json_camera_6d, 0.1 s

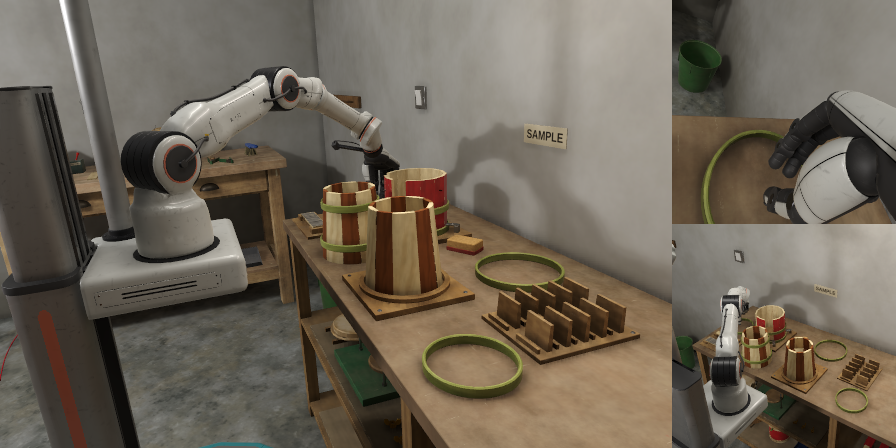R 140 -89 1708, 6 95 29, 38 -29 88, 22, tips 21 45 177, 33 88 178, 9 88 178, -14 57 93, -30 55 84. Base. Camera 494, -8 -95 -30
{"arm": {"position": [0.140, -0.089, 1.708], "rotation": [-0.924, -0.055, 0.378, 0.377, -0.294, 0.879], "gripper": 0.022, "thumb": [0.021, 0.045, 0.177], "index": [0.033, 0.088, 0.178], "middle": [0.009, 0.088, 0.178], "ring": [-0.014, 0.057, 0.093], "little": [-0.030, 0.055, 0.084]}, "base": [0.000, 0.000, 0.000]}

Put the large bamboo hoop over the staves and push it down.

{"arm": {"position": [0.142, -0.079, 1.716], "rotation": [-0.912, -0.059, 0.405, 0.403, -0.302, 0.864], "gripper": 0.022, "thumb": [0.022, 0.045, 0.177], "index": [0.033, 0.088, 0.178], "middle": [0.009, 0.088, 0.178], "ring": [-0.014, 0.057, 0.093], "little": [-0.030, 0.056, 0.084]}, "base": [0.000, 0.000, 0.000]}
